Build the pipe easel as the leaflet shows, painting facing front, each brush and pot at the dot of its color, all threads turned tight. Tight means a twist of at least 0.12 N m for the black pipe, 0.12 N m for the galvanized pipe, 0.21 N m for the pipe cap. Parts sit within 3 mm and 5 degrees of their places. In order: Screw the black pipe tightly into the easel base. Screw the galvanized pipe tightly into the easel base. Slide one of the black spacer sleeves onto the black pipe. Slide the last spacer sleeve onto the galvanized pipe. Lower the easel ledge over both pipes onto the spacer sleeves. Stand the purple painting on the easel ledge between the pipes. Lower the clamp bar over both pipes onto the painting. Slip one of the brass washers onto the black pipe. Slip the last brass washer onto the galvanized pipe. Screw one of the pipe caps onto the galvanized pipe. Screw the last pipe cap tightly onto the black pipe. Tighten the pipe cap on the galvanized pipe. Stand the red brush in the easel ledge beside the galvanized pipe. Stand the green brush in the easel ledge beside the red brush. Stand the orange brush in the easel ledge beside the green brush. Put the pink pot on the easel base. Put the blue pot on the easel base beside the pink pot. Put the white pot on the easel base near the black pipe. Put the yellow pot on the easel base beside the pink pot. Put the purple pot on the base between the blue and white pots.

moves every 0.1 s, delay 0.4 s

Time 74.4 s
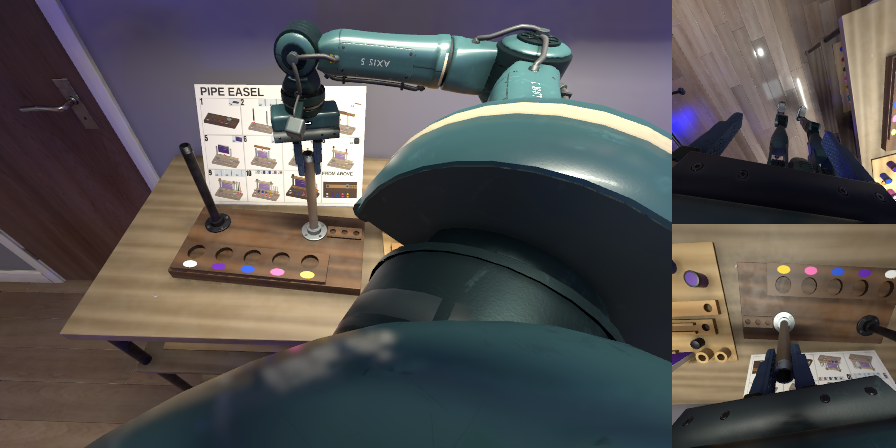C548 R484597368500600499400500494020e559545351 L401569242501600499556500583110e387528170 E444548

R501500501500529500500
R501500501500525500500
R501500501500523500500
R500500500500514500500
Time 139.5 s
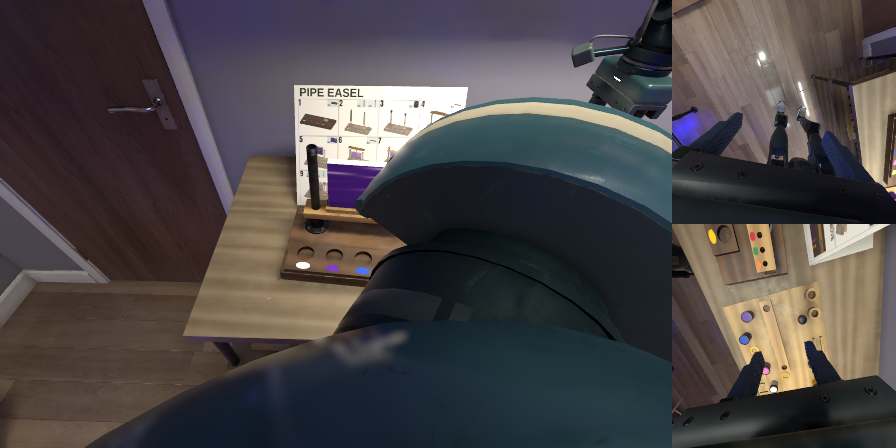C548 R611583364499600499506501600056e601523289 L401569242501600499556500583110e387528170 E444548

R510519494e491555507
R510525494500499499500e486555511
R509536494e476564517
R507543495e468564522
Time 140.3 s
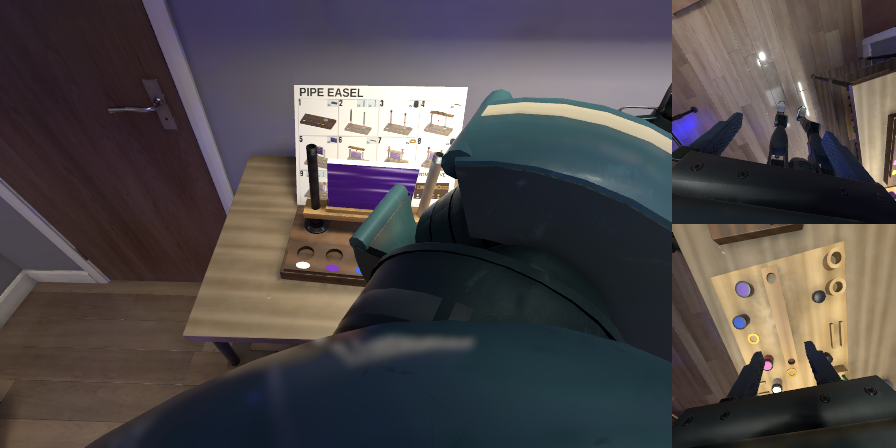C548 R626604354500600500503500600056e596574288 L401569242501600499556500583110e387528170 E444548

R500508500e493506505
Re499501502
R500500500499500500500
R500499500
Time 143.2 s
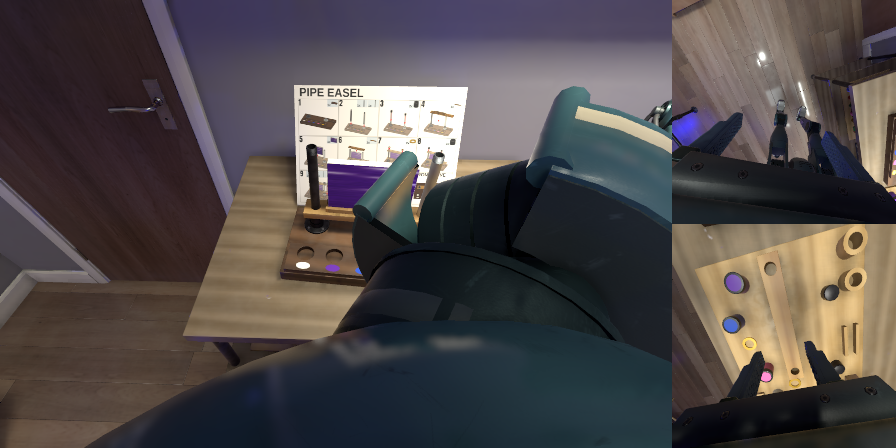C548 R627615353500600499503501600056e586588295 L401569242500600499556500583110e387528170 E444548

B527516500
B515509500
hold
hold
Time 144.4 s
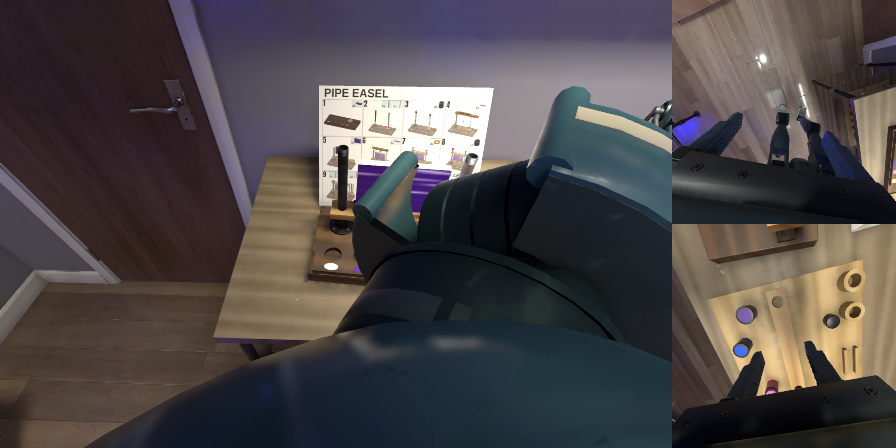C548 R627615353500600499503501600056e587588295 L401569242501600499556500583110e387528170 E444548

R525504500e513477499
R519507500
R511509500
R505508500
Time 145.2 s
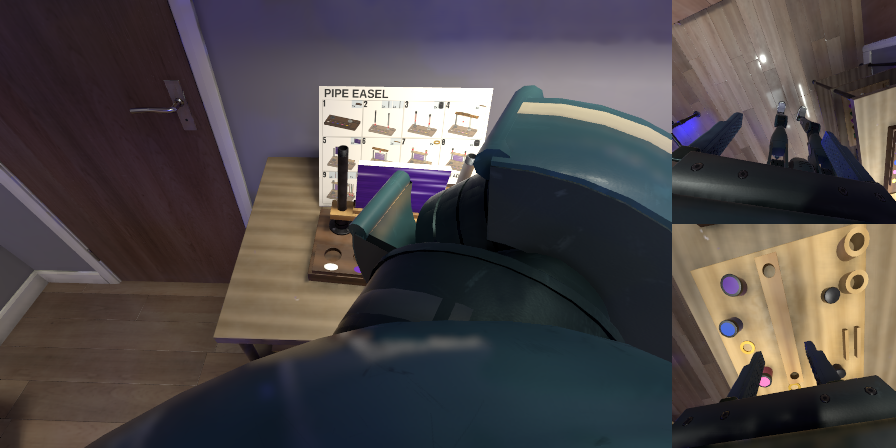C548 R642619352499600500503500600056e594576295 L401570242501600499556500583110e387528170 E444548

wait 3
R500512499
R501525499
R501535499
R500541500
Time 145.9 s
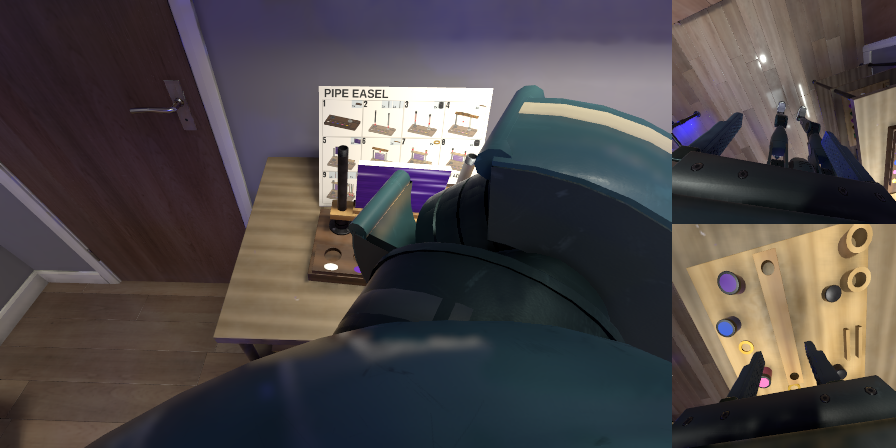C548 R642620352500600500503500600056e594576295 L401570242501600499556500583110e387528170 E444548

R499540500
R500535500
R500525500
R500515500
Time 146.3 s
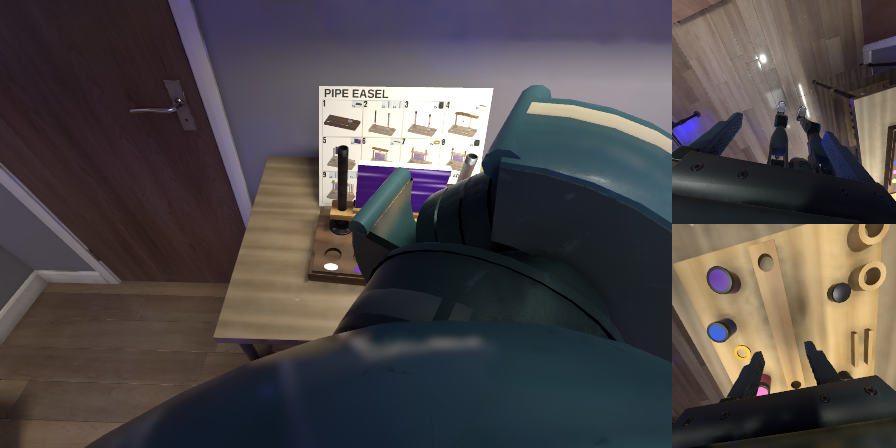C548 R642629352500600500503500600056e593579295 L401570242501600499556500583110e387528170 E444548

R500507500
R500502500
hold
hold
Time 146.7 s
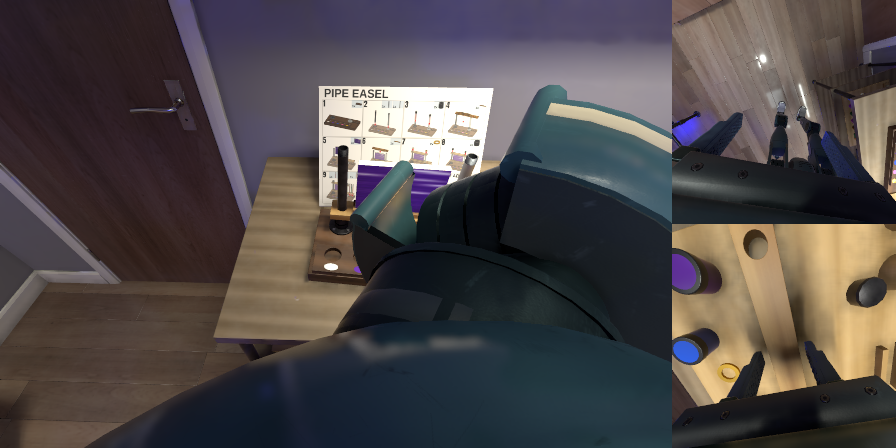C548 R642645352500600500503500600056e590582298 L401570242501600499556500583110e387528170 E444548

R500500500500500500460
R500500500500500500460
R500500500500500500460
R500500500500500500460
R500500500500500500490
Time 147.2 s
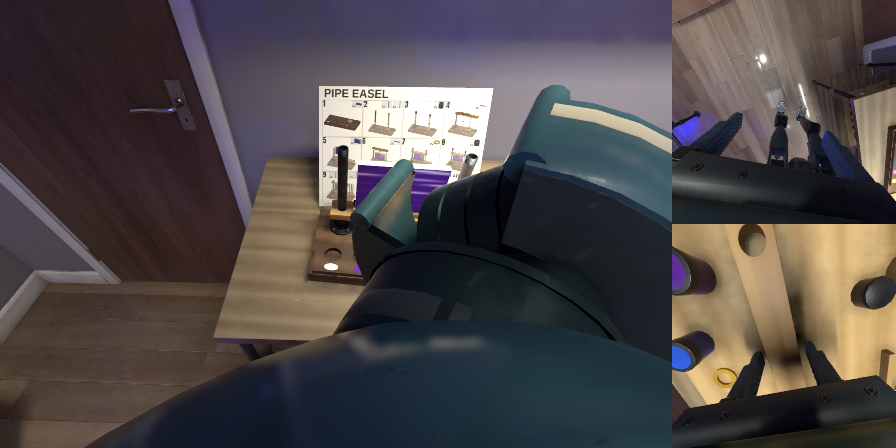C548 R642646352500600500503500600056e590583298 L401570242501600499556500583110e387528170 E444548

R500500500500500500490
R500500500500500500490
hold
hold
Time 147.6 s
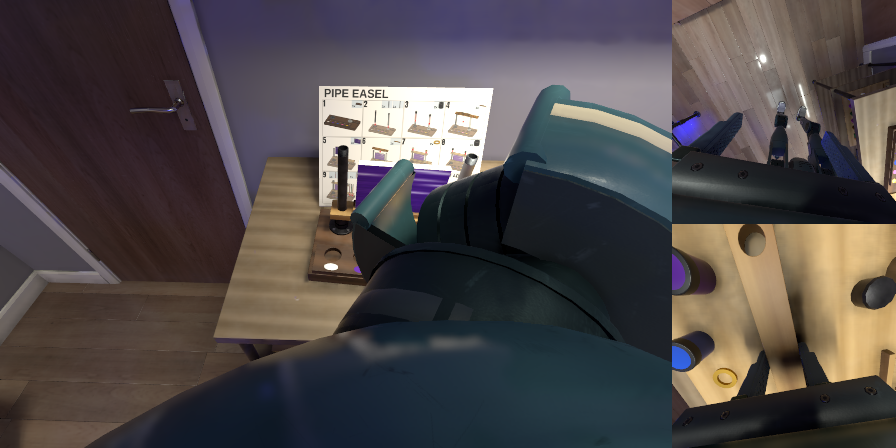C548 R642646352500600500503500600039e590583298 L401570242501600499556500583110e387528170 E444548

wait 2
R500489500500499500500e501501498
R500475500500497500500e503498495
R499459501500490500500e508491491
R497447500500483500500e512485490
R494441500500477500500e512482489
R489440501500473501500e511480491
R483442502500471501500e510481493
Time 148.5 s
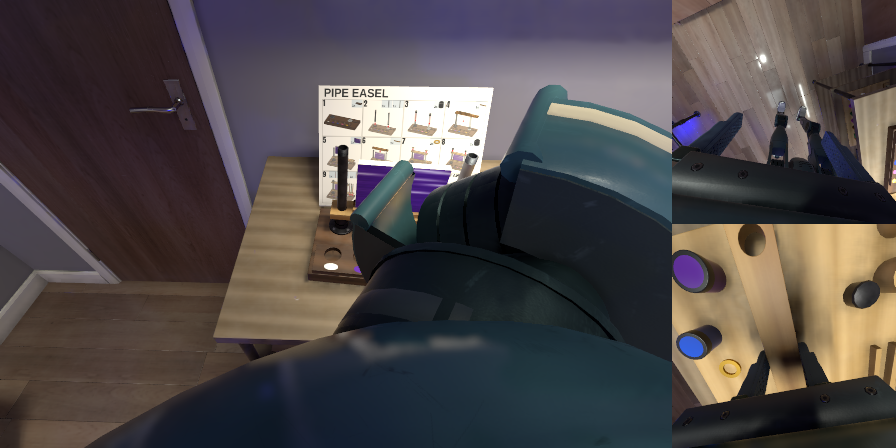C548 R642639352500600500499500600039e590582297 L401569242500600499556500583110e387528170 E444548

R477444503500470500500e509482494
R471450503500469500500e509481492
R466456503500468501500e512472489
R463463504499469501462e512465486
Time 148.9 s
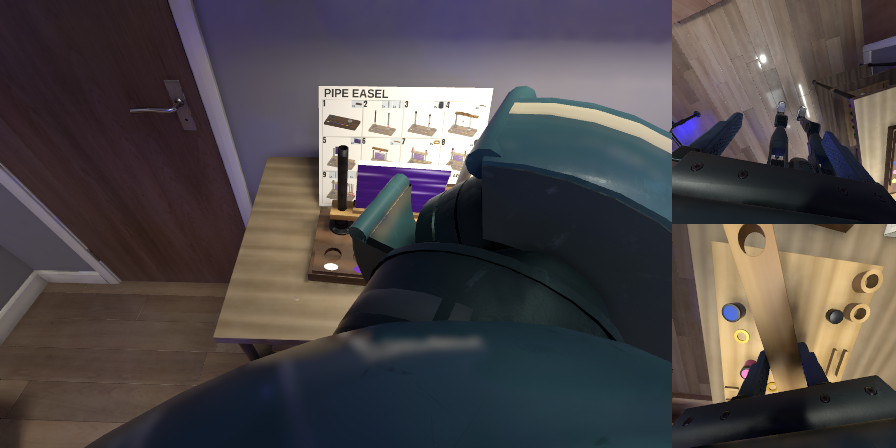C548 R638614352500600500463500593039e595575292 L401570242500600499556500583110e387528170 E444548

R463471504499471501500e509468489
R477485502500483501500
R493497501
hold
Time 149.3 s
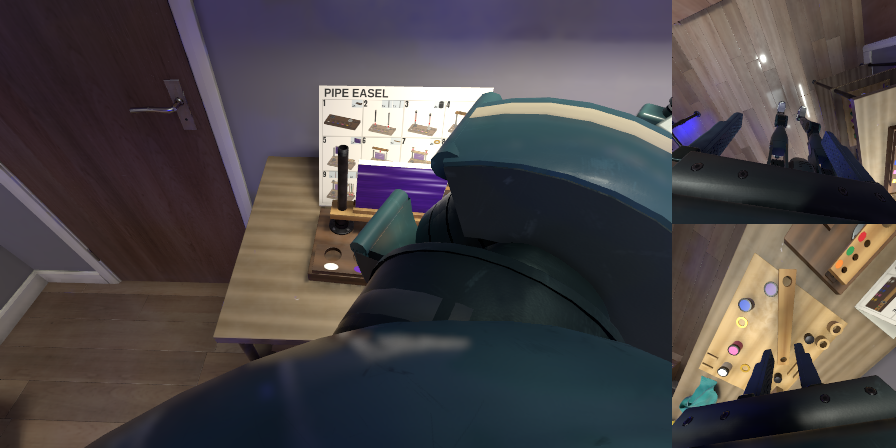C548 R625592354500600500425500566029e599566288 L401569242501600499556500583110e387528170 E444548

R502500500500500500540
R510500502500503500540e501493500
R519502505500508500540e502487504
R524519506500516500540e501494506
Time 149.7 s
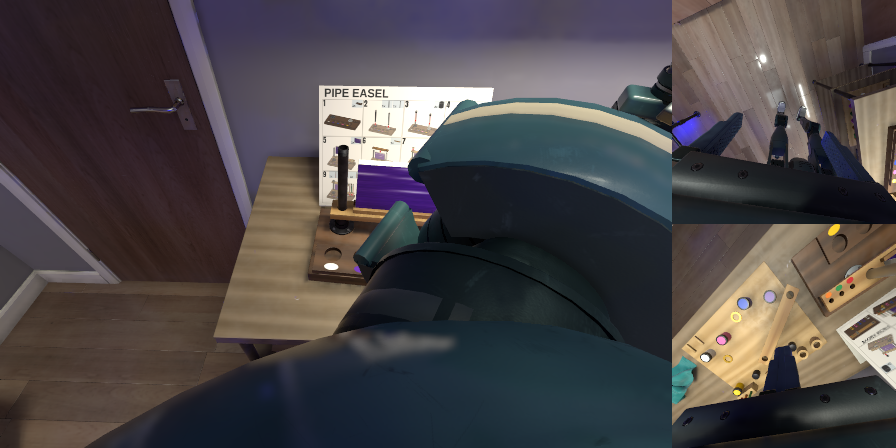C548 R617586354500600500413500549000e602557285 L401569242500600499556500583110e387528170 E444548

R523539506500524500539e498510507
R516551504500528500500e495523504
R508554502500527500500e494526503
R503548501500522500500e493524500
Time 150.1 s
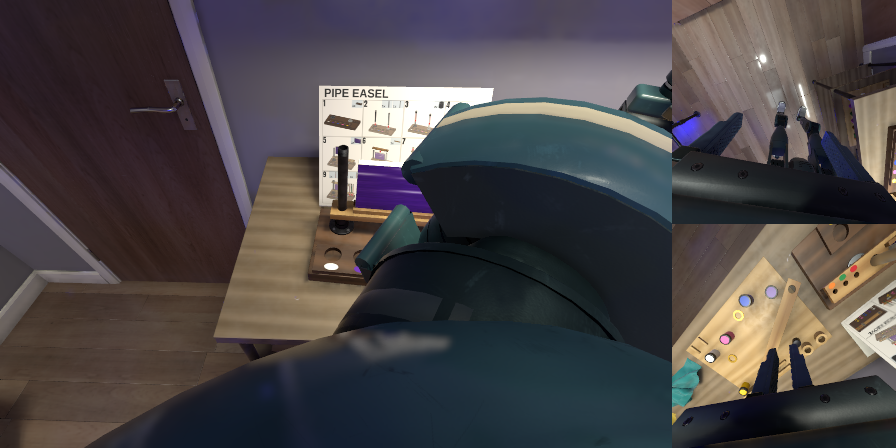C548 R623588356500600500417500556021e602554286 L401569242501600499556500583110e387528170 E444548

R501537500501516500500
R500527500501509500500
R500517500500504500500
R500508500
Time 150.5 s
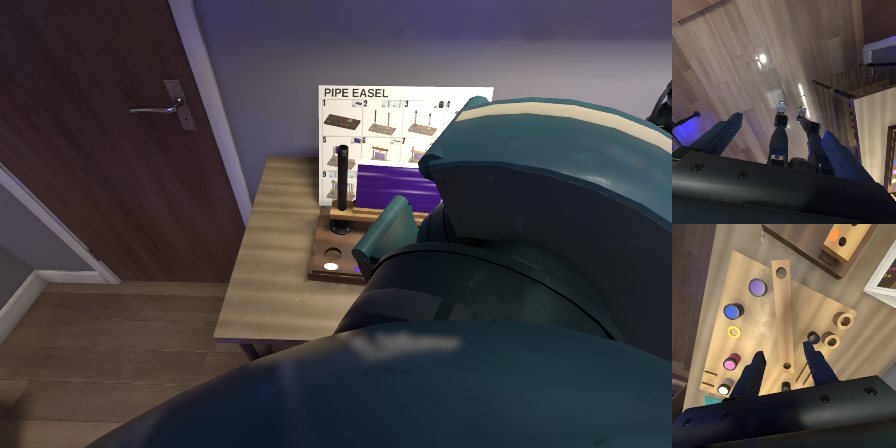C548 R629610357499600499446501584056e600562288 L401569242501600499556500583110e387528170 E444548

hold
R500500500
hold
hold
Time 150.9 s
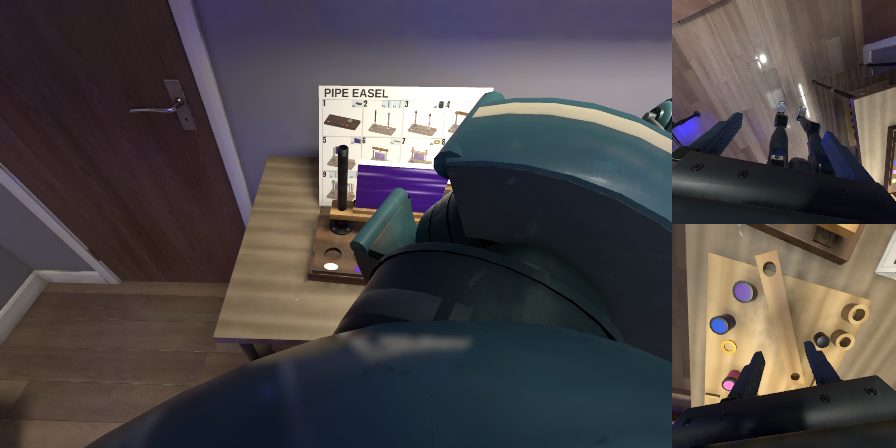C548 R629620357499600499456500590056e599568288 L401569242501600499556500583110e387528170 E444548

hold
hold
hold
hold
R499501500
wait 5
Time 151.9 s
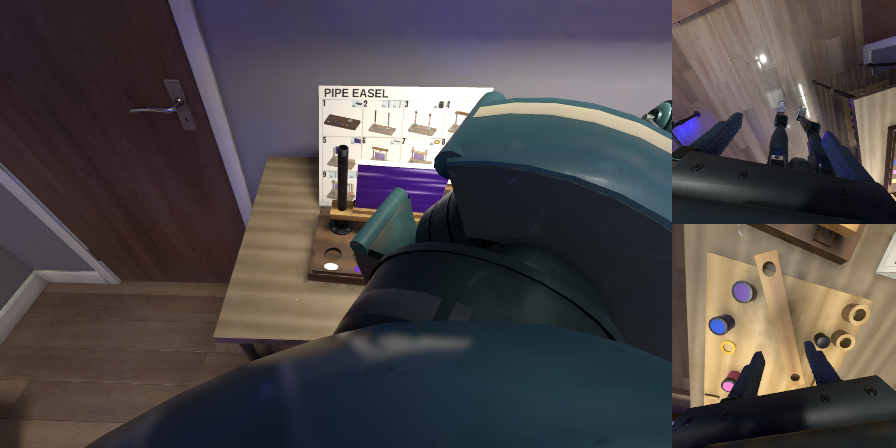C548 R629620357499600499456500590056e599568288 L401569242501600499556500583110e387528170 E444548

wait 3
R500512500
R501525501
R501535501
R501540500e492518505
R501539499
R500535500
R500524500
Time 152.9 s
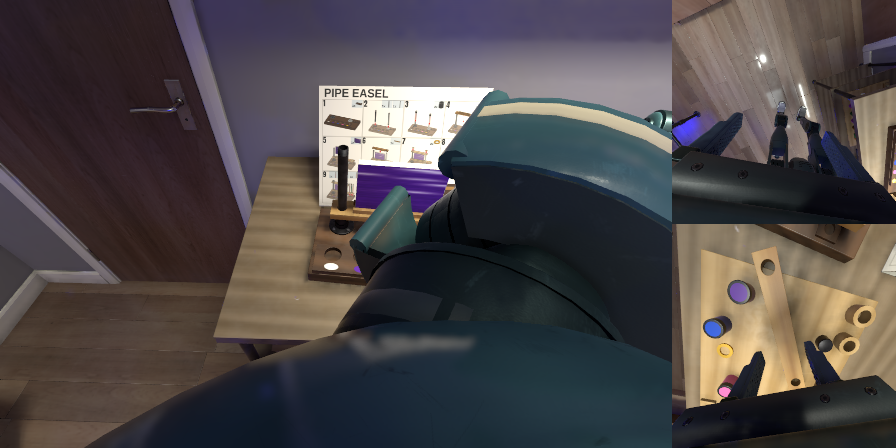C548 R629626357499600499456500590056e598570289 L401569242501600499556500583110e387528170 E444548

R499515500
R499507500
R500502500
hold
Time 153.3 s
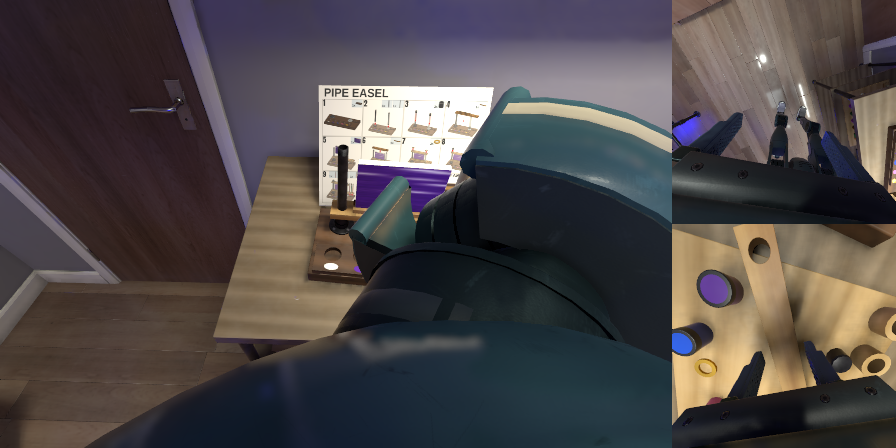C548 R629642357499600499456500590056e595576291 L401569242501600499556500583110e387528170 E444548

hold
R500499500500500500460
R500500500500500500460
R500500500500500500460
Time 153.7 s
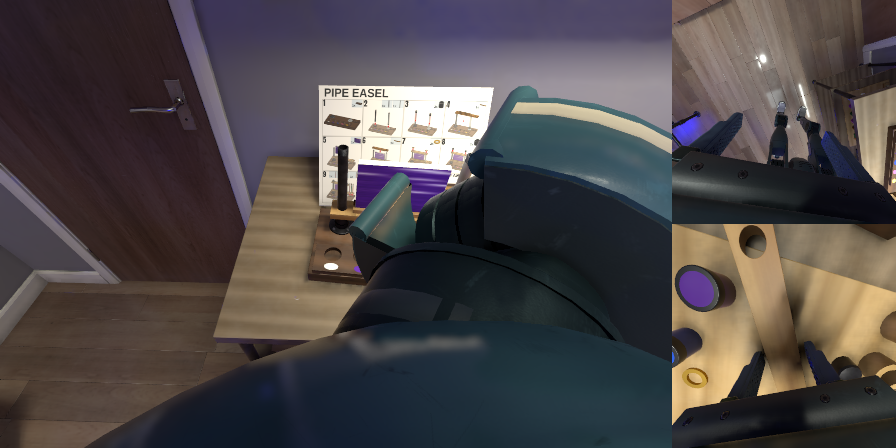C548 R629646357499600499456500590056e594578292 L401569242501600499556500583110e387528170 E444548

R500500500500500500460
hold
hold
hold
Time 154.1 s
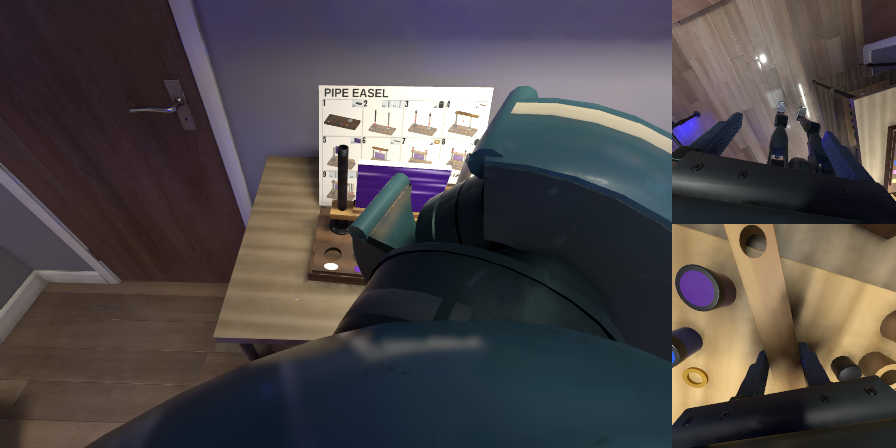C548 R629646357499600499456500590040e594578292 L401569242501600499556500583110e387528170 E444548

hold
R500490500
R499478500500498500500
R498462500500492500500e507487493
R498450500500485500500e509481492
R495444500500480500500e511476493
R491442500500477501500e511474494
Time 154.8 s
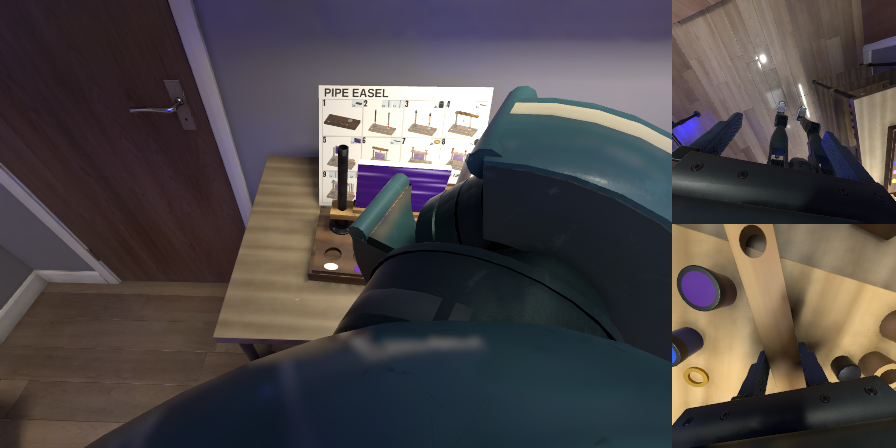C548 R629645357500600499456500590039e594577291 L401569242500600499556500583110e387528170 E444548

R486443501500475501500e509475495
R481444502500473500500e507477497
R475448502500472500500e507473498
R469452502499471500500e507467498
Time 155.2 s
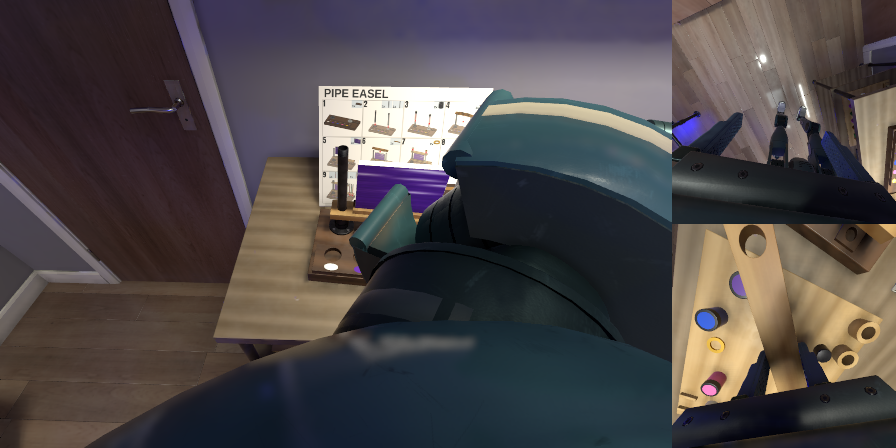C548 R628625357500600500439500579039e598570288 L401570242500600499556500583110e387528170 E444548

R464459502500471500500e505468497
R458464503500470501500e503472499
R454471503500470501500
R451477504500470501500e501481505
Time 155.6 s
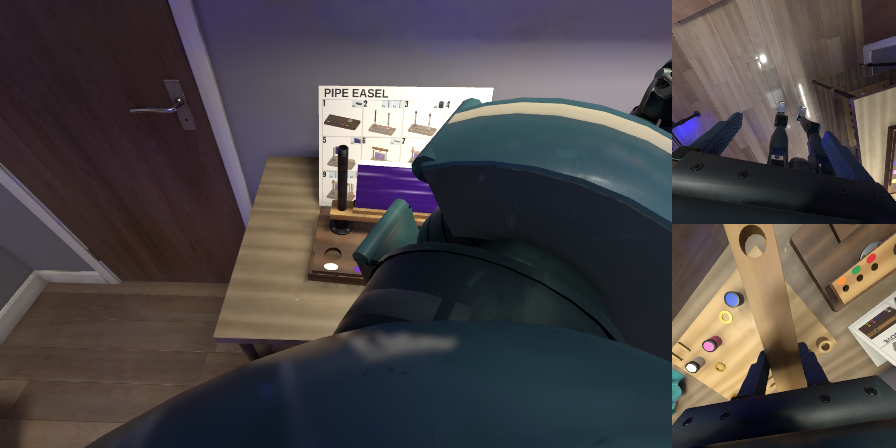C548 R620600358500600500412500548039e602558285 L401569242500600499556500583110e387528170 E444548

R450483504500470501500e499481508
R448487503499470501500
R447492504500470501500
R446495504500470501500e497491520
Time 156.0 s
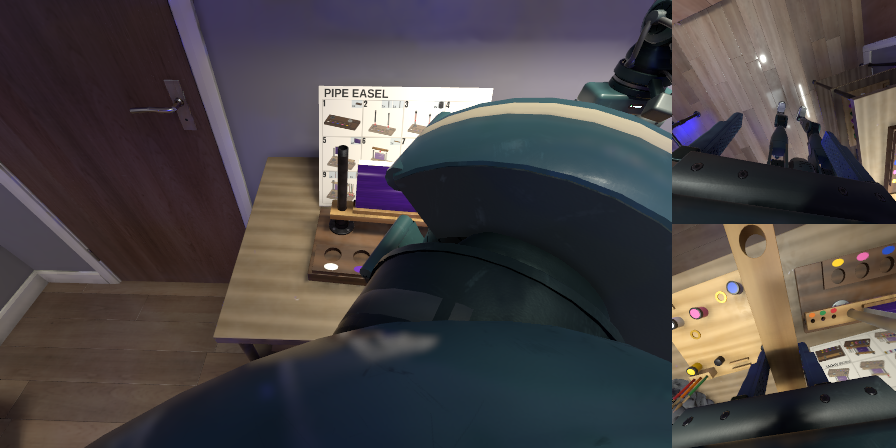C548 R602584359500600500400500505039e603546285 L401570242500600499556500583110e387528170 E444548

R446498504500471500500e496486522
R445500504500471500500e494492528
R443500504500471501500
R442500504500471501500e488490536
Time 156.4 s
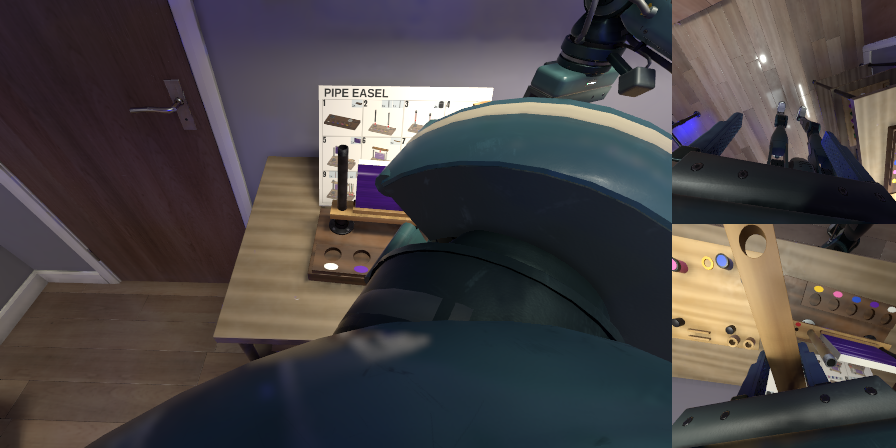C548 R579578360500600499409500459039e603540290 L401569242500600499556500583110e387528170 E444548

R441501504500472501500e484490540
R441502504500474501500
R444502503500477501500
R448502503500481500500
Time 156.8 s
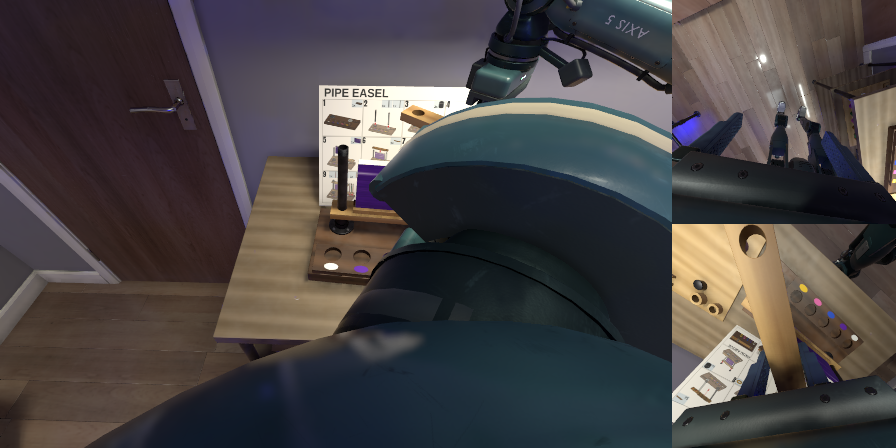C548 R555577362500600499436500423039e600536303 L401569242501600499556500583110e387528170 E444548

R457503503500486500500
R467504502500489501500
R478505501501493501500
R488505501
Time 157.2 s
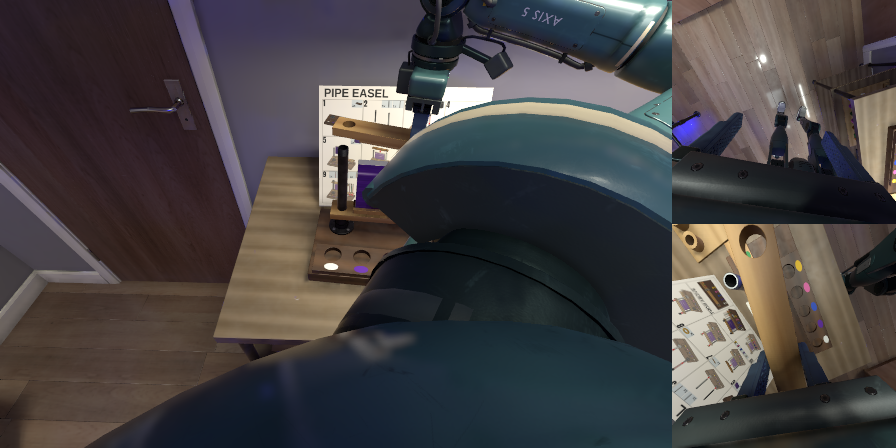C548 R529578363500600499471499404039e591534322 L401569242500600499556500583110e387528170 E444548

R494503500500500500500
hold
hold
hold
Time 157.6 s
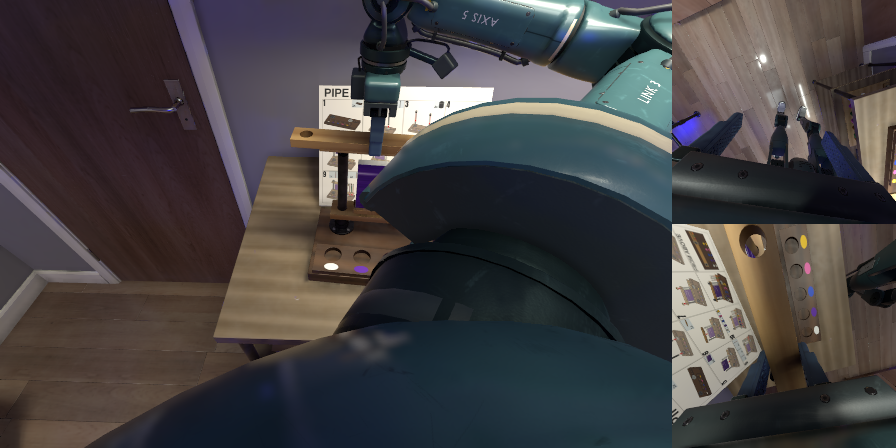C548 R514580364500600500488500401039e582536334 L401569242500600499556500583110e387528170 E444548

hold
hold
hold
R509500503
R519500506
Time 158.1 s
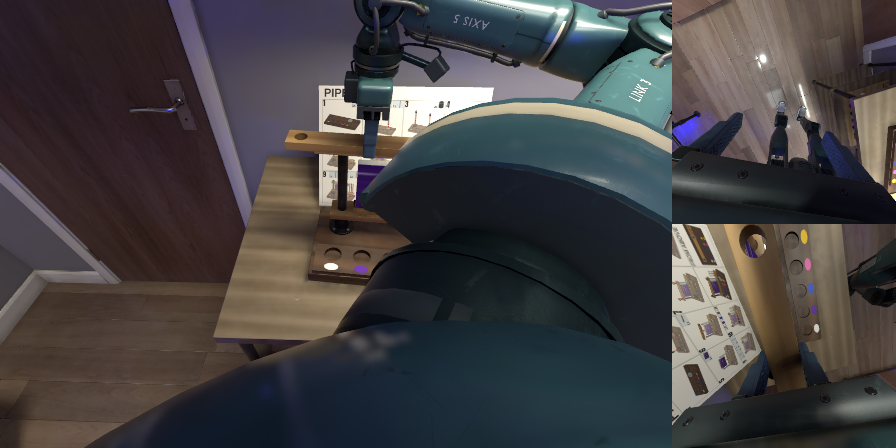C548 R512581364500600500488500401039e581536335 L401569242501600499556500583110e387528170 E444548

R528500508
R532501509e517500480
R531502508e513499482
R526503507e511497484
R517505505
